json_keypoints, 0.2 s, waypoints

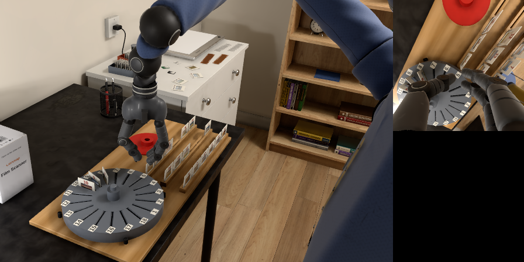R 646 57 103, 0 0 -100, -77 -64 0, 11, tips 0 -17 176, 15 16 178, -15 16 178. Camera 64 755 700, 45 -74 -50, -83 -55 7
{"arm": {"points": [645.2, 57.2, 223.1, 657.4, 66.6, 103.1, 633.9, 47.1, 103.0], "thumb": [0.0, -17.3, 176.4], "index": [15.2, 15.7, 178.0], "middle": [-15.2, 15.8, 177.9]}}

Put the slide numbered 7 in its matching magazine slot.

{"arm": {"points": [609.0, 12.1, 223.1, 622.7, 19.0, 103.1, 595.7, 4.6, 103.1], "thumb": [0.0, -16.6, 176.3], "index": [15.2, 15.5, 178.0], "middle": [-15.2, 15.9, 177.9]}}
